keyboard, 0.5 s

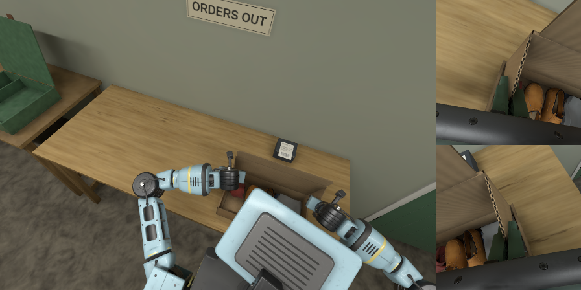R 475 835 352, 28 76 59, 87 5 -49, 3. L 121 837 491, 18 77 62, 97 -5 -22, 3. Base. Camera 1071, 5 79 61, 100 -6 0

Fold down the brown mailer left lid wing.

R> a6 f19 s21 i9 q1 l4 L> a9 f19 s20 i9 e2 l3
